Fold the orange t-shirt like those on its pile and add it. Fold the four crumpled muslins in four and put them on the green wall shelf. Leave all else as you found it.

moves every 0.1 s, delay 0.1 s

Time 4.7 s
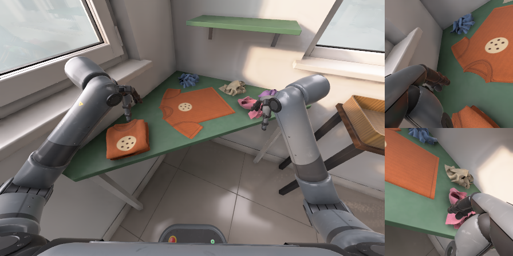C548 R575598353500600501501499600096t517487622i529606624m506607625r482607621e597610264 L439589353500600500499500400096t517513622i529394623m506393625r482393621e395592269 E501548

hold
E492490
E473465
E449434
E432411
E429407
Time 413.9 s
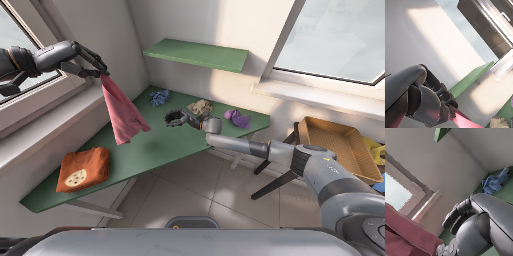C551 R473615353407509463463500593027t517525624i525568624m506569624r485569621e591592290 L432552344548576543443565449000t515458623i524449625m506449626r487453621e377571235 E500550

hold
hold
hold
hold
hold
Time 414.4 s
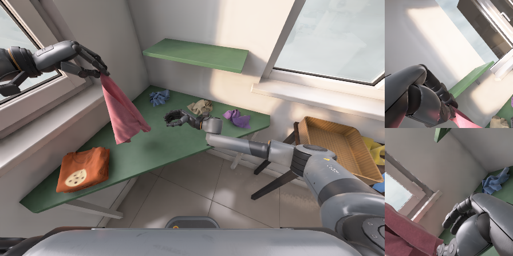C551 R473615353407509463463500593027t517525624i525568624m506569624r485569621e591592290 L432552344548576543443565449000t515458623i524449625m506449626r487453621e377571235 E500550

hold
hold
hold
hold
hold
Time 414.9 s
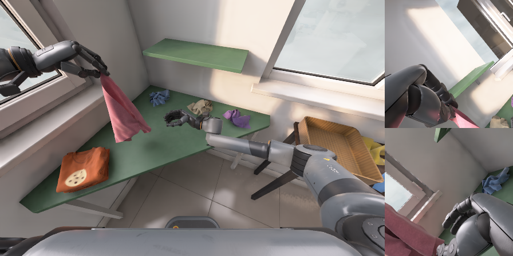C551 R473615353407509463463500593027t517525624i525568624m506569624r485569621e591592290 L432552344548576543443565449000t515458623i524449625m506449626r487453621e377571235 E500550

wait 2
R500500500500501500500 L500500500500499500500
R500500501 L501500500501497500500
R500500501500502500500 L501500500501495500500
R501500501500503500500 L501499500500493500500
R501500500500503500500 L501499500500491500500
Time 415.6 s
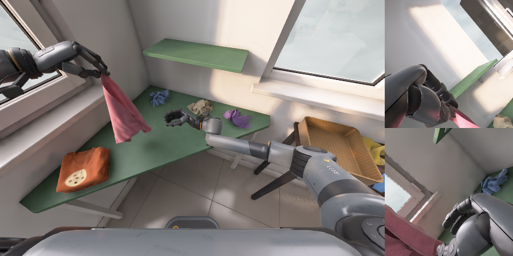C551 R473615354406509466466500594027t517525624i525569624m506569624r485569621e591594288 L433552344545576547447565446000t515458623i524449625m506449626r487453621e376570232 E500550

R500499501500503500500 L501499500501490500500
R500500501500504500500 L501499500501490500500
R500501501500504500500 L501499500501490500500e499486487
R500500501500503500500 L502499501501490500500
R500500501500503500500 L502499501501489500500
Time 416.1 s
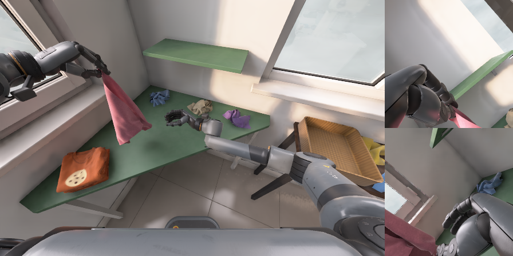C551 R473616355404509472472500596027t517525624i525569624m506569624r485569621e591597285 L433552345536575555458566438000t516458623i524449625m506450626r487453621e376564226 E500550

R501500501500504500500 L502499501501489500500
R501500501500504500500 L503499500501490500500
R500500502500504500500 L503500500501490500500
R500501501500504500500 L502500501501489500500
R500500501500504500500 L502499501501489499500
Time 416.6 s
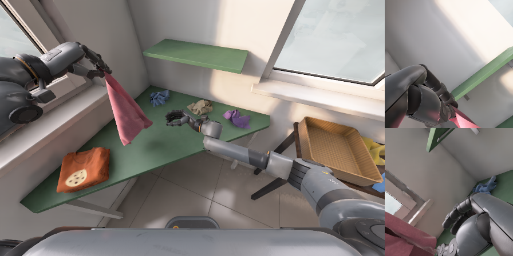C551 R474616356403509479479500598027t517525624i525569624m506569624r485569621e590602281 L434552345524575562471567431000t516458623i524448625m506450626r487453621e376564224 E500550

R500500501500503500500 L502499501501489499500
R500500501500503500500 L502499501501489500500e500503507
R500500501500504500500 L501499501501489500500e498485502
R500500501500504501500 L501499501501489500500e497469499
R500500501500504501500 L502498501501489500500e497463499
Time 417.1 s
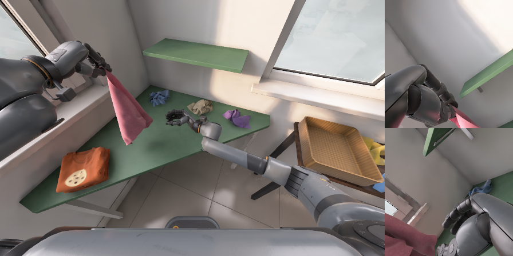C551 R474616356401509486486500599027t517525624i525569624m506569624r485569621e588606277 L434551346511573567486568428000t516458623i524448625m506450626r487453621e375560226 E500550

R500500501500504500500 L502498501501489500500e499462500
R500500501500503500500 L502499501501489500500e501463502
R500500502500503500500 L502499501501489500500e503467506
R500500502500504500500 L502499501501489500500e504469508
R500500501500504500500 L502499502501490500500e505471510
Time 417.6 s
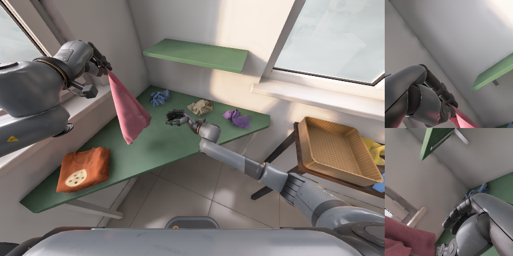C551 R473616357401509492492500600027t517525624i525569624m506569624r485569621e585611273 L435551347497572569501569428000t516457623i524448625m506450626r487453621e376542228 E500550

R501501501500504500500 L502499502501490500500e506473512
R500499501500504500500 L502498501501489500500
R500500501500504500500 L503499501500489500500
R500500502501504500500 L503498502501490500500
R501501502500504500500 L502499502501490500500
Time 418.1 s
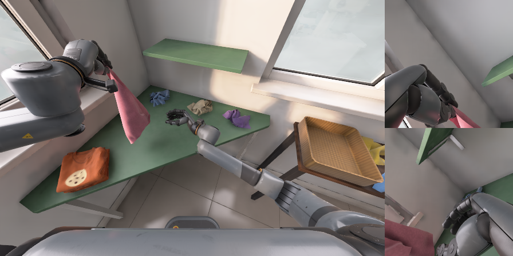C551 R473616358400509499499500600027t517525624i525569624m506569624r485569621e581615268 L436550348485571568514570430000t516457623i524448625m506450626r487453621e379531236 E500550

R500500501500503500500 L502499501501489500500
R500500501500503500500 L502499501500490500500
R500500501500503500500 L502499502500491500500
R501500501500503500500 L502499502500492500500
L501499501501494500500
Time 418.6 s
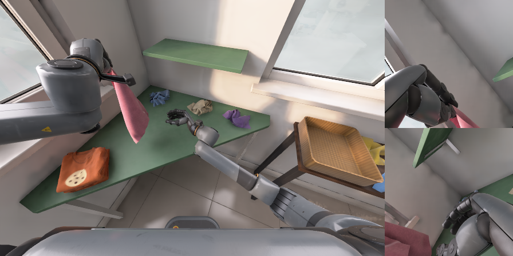C551 R474617359401509505505500600027t517525624i525569624m506569624r485569621e578619264 L436550348473571565527570434000t517457623i524448625m506451626r487453621e383524245 E500550

R500500500500502500500 L501500500501496500500
R500500500
hold
hold
hold
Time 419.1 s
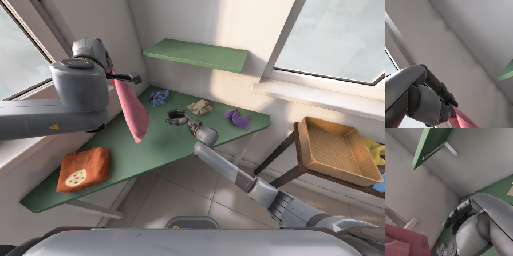C551 R474617359401509507507500600027t517525624i525569624m506569624r485569621e576619263 L437550349471570565529571436000t517457623i524448625m506451626r487453621e384523247 E500550

hold
hold
hold
hold
hold
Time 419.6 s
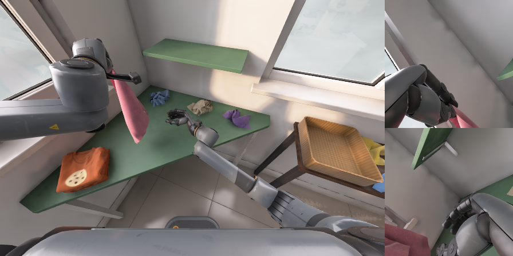C551 R474617359401509507507500600027t517525624i525569624m506569624r485569621e576619263 L437550349471570565529571436000t517457623i524448625m506451626r487453621e384523247 E500550

L500499500
hold
hold
hold
hold
hold
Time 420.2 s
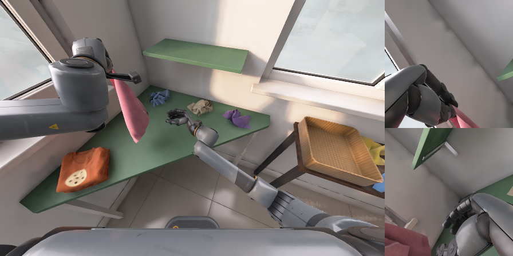C551 R474617359401509507507500600027t517525624i525569624m506569624r485569621e576619263 L437550349471570565529571436000t517457623i524448625m506451626r487453621e384523247 E500550

hold
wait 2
R499500500500498500500t500497500i500503500m500503500r500503500 L500500500500501500500
R498499501500496500500 L500500500500502500500
R498499501500495500500t500497500 L499501499499504500500
R498499502500493500500 L499501499499506501500
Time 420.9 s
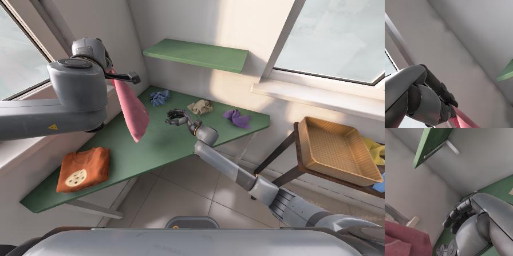C551 R473616360400509503503500600032t517523624i526571624m506571624r485572621e579617267 L437550349473571565527571435000t517457623i524448625m506451626r487453621e383524246 E500550

R497499502500491500500 L499500499500507500500
R497499503500490500500 L499500500500508500500
R497499503500490500500 L498501500500509500500
R497498503500490500500 L498501500500509500500
R497498503500490500500 L498500499500508500500
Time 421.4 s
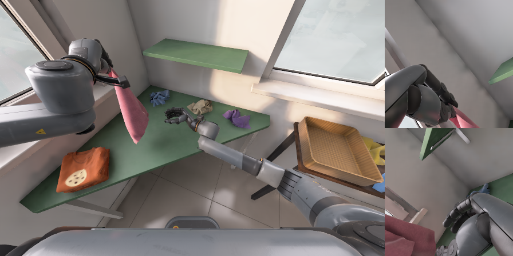C551 R471615360401508486486500599033t516522624i526571625m506572624r485572621e586605281 L436550348482571568517571431000t516457623i524448625m506451626r487453621e379530238 E500550

R497498503500489500500 L498500499500509500500
R497499503500489500500 L499501500500509499500
R497498503500490499500 L498501500500509499500
R496498503500490499500e492479520 L498500500500509500500
R496498503500490500500 L499500499500508500500
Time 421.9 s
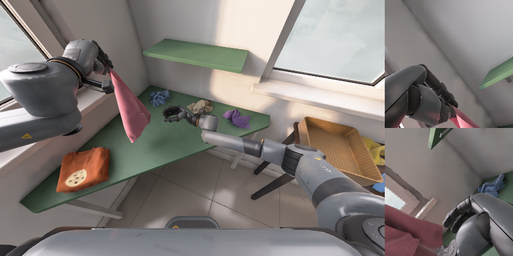C551 R470614361406509468468499595033t516522624i526571625m506572624r485572621e584591294 L436551348493571570506571429000t516457623i524448625m506450626r487453621e377536230 E500550

R496499503500489500500 L499500499500508500500e497513490
R496498503500489500500 L498501500500509500500
R496498503500490500500 L498501500500509500500
R496498503500490500500 L498501500500509500500
R496498503500490500500 L499500500500509500500
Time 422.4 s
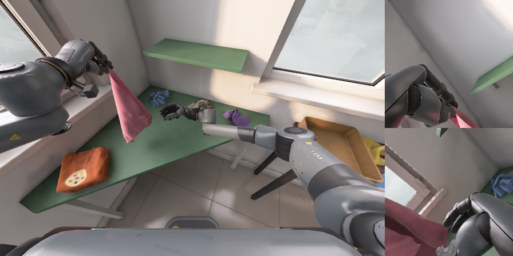C551 R468613362414509450450500586033t516522624i526571625m506572624r485572621e575583302 L435551348504571570495570429000t516457623i524448625m506450626r487453621e376541225 E500550

R496498503500490500500 L499500500500508500500
R496499503500491500500 L499500500500507499500
R497499502500492500500 L499500499500507499500
R498499501500494500500 L498500499500505500500
R499499501500496500500 L499500500500503500500
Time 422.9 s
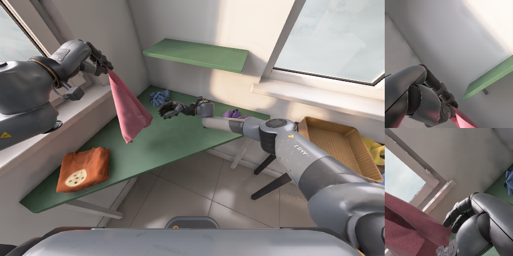C551 R466612363424508436436500577033t516522624i526571625m506572624r485572621e563581305 L435551348515571569485571431000t516457623i524448625m506450626r487453621e376544222 E500550

R499499501500498500500 L500500500500502500500
hold
hold
hold
hold
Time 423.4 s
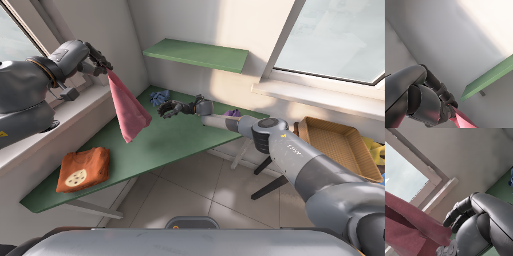C551 R466612363425508434434500575033t516522624i526571625m506572624r485572621e561581305 L435551348516571569484570431000t516457623i524448625m506450626r487453621e376544222 E500550

hold
hold
hold
hold
hold
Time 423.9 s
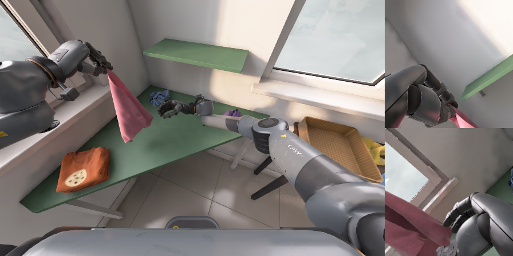C551 R466612363425508434434500575033t516522624i526571625m506572624r485572621e561581305 L435551348516571569484570431000t516457623i524448625m506450626r487453621e376544222 E500550

hold
hold
hold
hold
hold
hold
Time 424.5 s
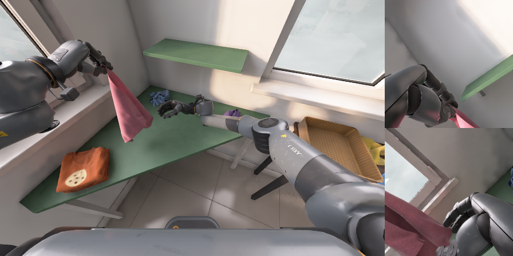C551 R466612363425508434434500575033t516522624i526571625m506572624r485572621e561581305 L435551348516571569484570431000t516457623i524448625m506450626r487453621e376544222 E500550

hold
hold
hold
hold
hold
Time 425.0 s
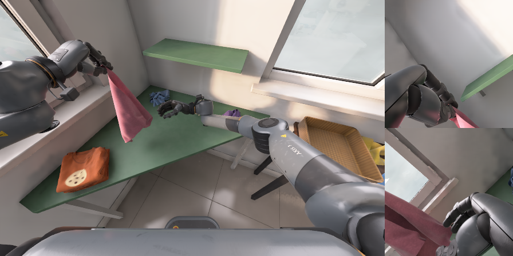C551 R466612363425508434434500575033t516522624i526571625m506572624r485572621e561581305 L435551348516571569484570431000t516457623i524448625m506450626r487453621e376544222 E500550

hold
hold
hold
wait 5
R498500498
R495499496
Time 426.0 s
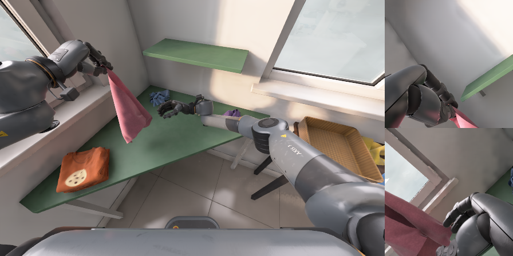C551 R466612363425508434434500575033t516522624i526571625m506572624r485572621e561581305 L435551348516571569484570431000t516457623i524448625m506450626r487453621e376544222 E500550

R492498494
R489498492
R486497490
R484497489
R483497488
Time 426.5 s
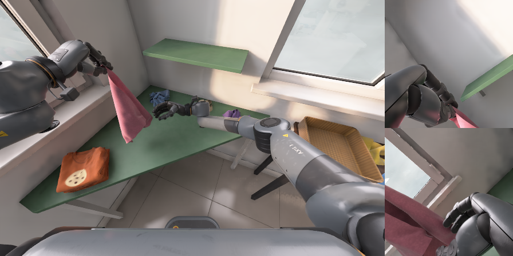C551 R459611359425508434434500575033t516522624i526571625m506572624r485572621e562580306 L435551348516571569484570431000t516457623i524448625m506450626r487453621e376544222 E500550

R483497488
R485497490
R488498491
R491498493
R494499496
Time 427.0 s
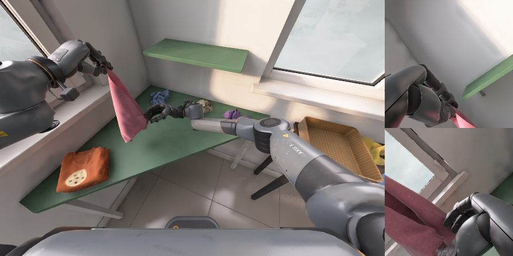C551 R452610354425508434434500575033t516522624i526571625m506572624r485572621e562581305 L435551348516571569484570431000t516457623i524448625m506450626r487453621e376544222 E500550

R496499497
hold
hold
hold
hold
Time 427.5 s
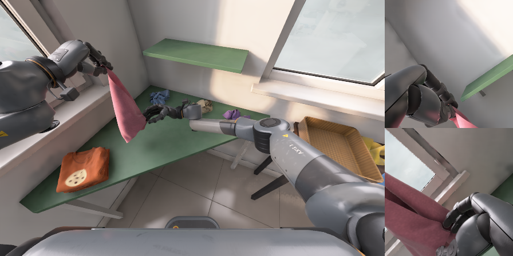C551 R451609353425508434434500575033t516522624i526571625m506572624r485572621e561581305 L435551348516571569484570431000t516457623i524448625m506450626r487453621e376544222 E500550

hold
hold
hold
hold
hold
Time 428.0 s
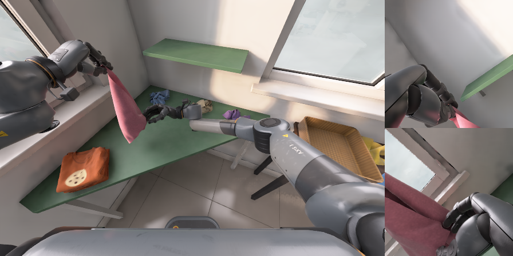C551 R451609353425508434434500575033t516522624i526571625m506572624r485572621e561581305 L435551348516571569484570431000t516457623i524448625m506450626r487453621e376544222 E500550

hold
hold
hold
hold
hold
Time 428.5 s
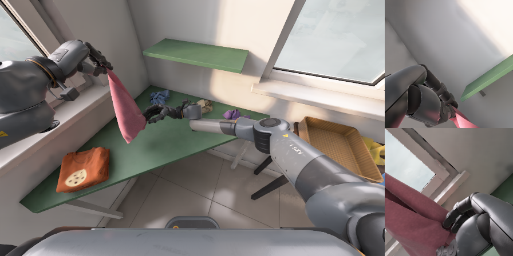C551 R451609353425508434434500575033t516522624i526571625m506572624r485572621e561581305 L435551348516571569484570431000t516457623i524448625m506450626r487453621e376544222 E500550

hold
hold
hold
hold
hold
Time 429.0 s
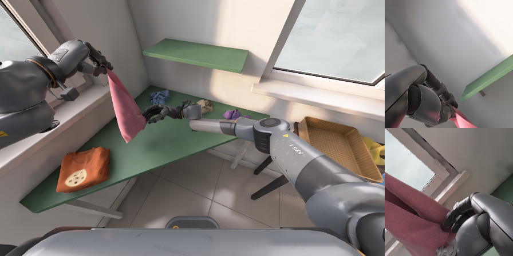C551 R451609353425508434434500575033t516522624i526571625m506572624r485572621e561581305 L435551348516571569484570431000t516457623i524448625m506450626r487453621e376544222 E500550

hold
hold
hold
hold
R498500498
R495499496
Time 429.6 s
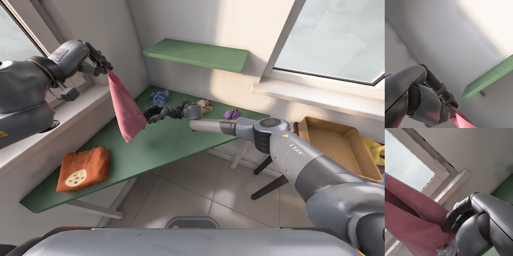C551 R451609353425508434434500575033t516522624i526571625m506572624r485572621e561581305 L435551348516571569484570431000t516457623i524448625m506450626r487453621e376544222 E500550

R493499495
R493499495
R493499495
R494499496
R496500498
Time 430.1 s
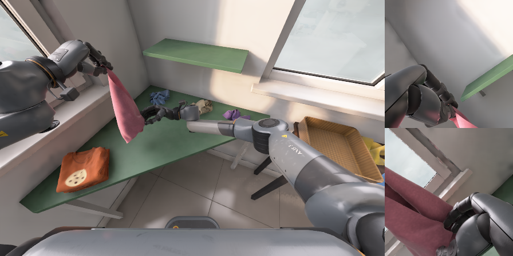C551 R447609350425508434434500575033t516522624i526571625m506572624r485572621e560581305 L435551348516571569484570431000t516457623i524448625m506450626r487453621e376544222 E500550

hold
hold
hold
hold
Rt500507500i500496500m500495500r500494500
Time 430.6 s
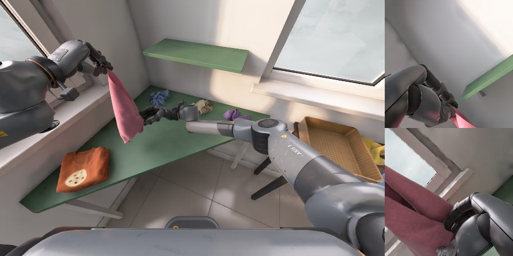C551 R446609350425508434434500575033t516522624i526571625m506572624r485572621e560581305 L435551348516571569484570431000t516457623i524448625m506450626r487453621e376544222 E500550

hold
Ri500496500m500495500r501494500
Rt500505500i500496500m500495500r501494500
Rt500505500i500496500m500495500r501494500
Rt500505500i500496500m500495500r501494500
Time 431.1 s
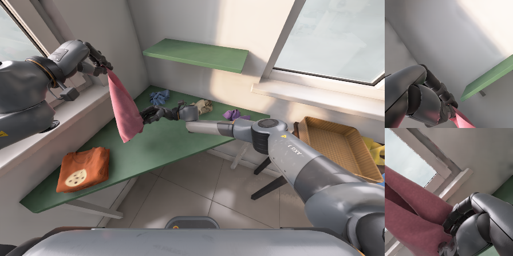C551 R446609350425508434434500575017t517531624i525565625m506564625r486563621e560581305 L435551348516571569484570431000t516457623i524448625m506450626r487453621e376544222 E500550

Rt500505500i500495500m500495500r501494500
Rt500505500i500496500m500495500r501494500
Rt500505500i500495500m500495500r501494500
Rt500505500i500495500m500495500r501494499
Rt500505500i500495500m500495500r501494499
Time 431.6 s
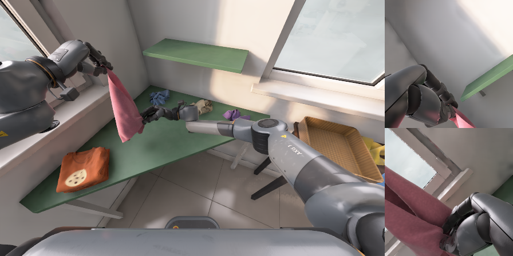C551 R446609350425508434434500575003t517538624i525558625m506556625r487554621e560581305 L435551348516571569484570431000t516457623i524448625m506450626r487453621e376544222 E500550

Rt500506500i500495500m500495500r501494500
Rt500507500i499495500m500494500
Ri499494500m500494499
Rt500504499i499492499m500493499
Rt501510497m500495498
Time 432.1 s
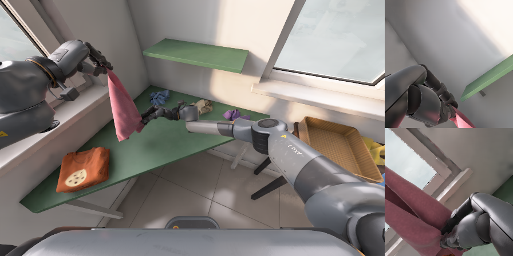C551 R446609350425508434434500575000t516538626i524554626m506552626r487548621e560581305 L435551348516571569484570431000t516457623i524448625m506450626r487453621e376544222 E500550

Rt502523492i499489495m500493496
Rt504533487i499485493m500490494
Rt505536484i498481491m500490494
hold
hold
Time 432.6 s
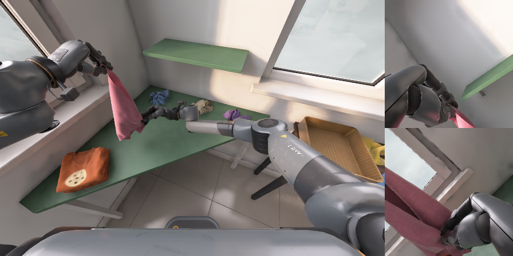C551 R447609350425508434434500575000t515548623i524554626m506550625r487548621e560581305 L435551348516571569484570431000t516457623i524448625m506450626r487453621e376544222 E500550

Rt505528487 L500499499
hold
hold
hold
hold
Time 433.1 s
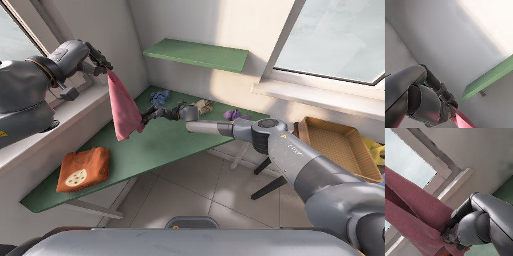C551 R446609350425508434434500575000t516548623i524555626m506550625r487548621e560581305 L435551348516571569484570431000t516457623i524448625m506450626r487453621e376544222 E500550

hold
hold
hold
hold
hold
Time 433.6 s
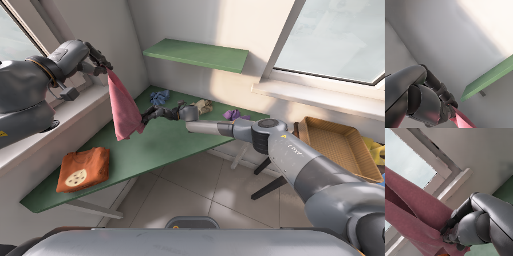C551 R446609350425508434434500575000t516548623i524555626m506550625r487548621e560581305 L435551348516571569484570431000t516457623i524448625m506450626r487453621e376544222 E500550

hold
hold
hold
hold
hold
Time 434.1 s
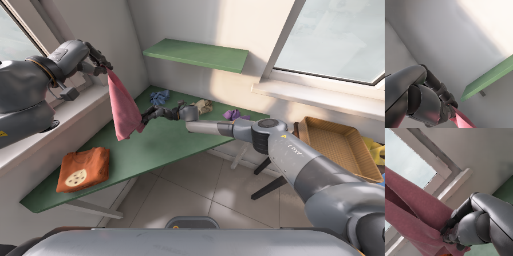C551 R446609350425508434434500575000t516548623i524555626m506550625r487548621e560581305 L435551348516571569484570431000t516457623i524448625m506450626r487453621e376544222 E500550

hold
hold
hold
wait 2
Le501494499
L500500500
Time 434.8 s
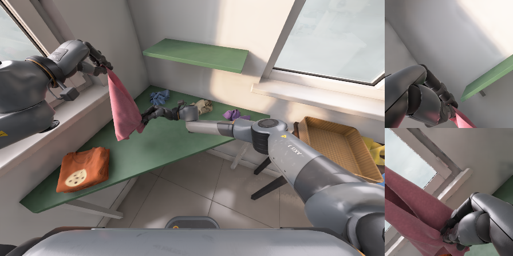C551 R446609350425508434434500575000t516548623i524555626m506550625r487548621e560581305 L435551348516571569484570431000t516457623i524448625m506450626r487453621e376543222 E500550

R501499498501501499500 L501501500500501501500
R503499497501503498500 L501501501500502501500
R505497496502506497500 L502501503499503500500
R507496494503508497500 L503502504499504500500
R508496493504509496500 L504502504499505501500
